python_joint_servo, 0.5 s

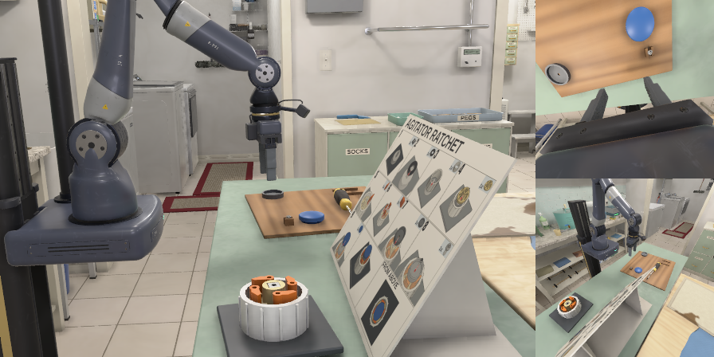R joints 0 22 101 0 56 -8, 435 0 997, 1 0 -100, 14 -99 0, 67. Torso joints 528. Base. Camera 377 -1206 1269, 5 97 -23, 100 -6 -3
arm.servo_j([0.000, 0.388, 1.770, -0.004, 0.976, -0.140])
arm.gripper.move(0.067)
torso.move(0.528)
base.move(0.000, 0.000, 0.000)

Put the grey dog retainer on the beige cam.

arm.servo_j([-0.343, 0.484, 1.642, 0.004, 1.009, 0.199])
arm.gripper.move(0.075)
